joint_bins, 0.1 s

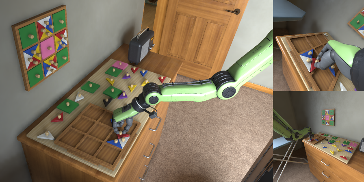R joints 30 0 57 -49 1, 653 -150 53, 1 2 -100, 100 -1 1, 3, tips 15 33 124, 16 59 126, 7 43 72, -10 40 64. Torso joints 877. Base. Camera 751 522 802, -16 -77 -61, -99 12 11

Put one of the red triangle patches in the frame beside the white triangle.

128 128 126 130 128 0 128 128 128 128 128 128 128 128 128 128 128 128 128 128 128 128
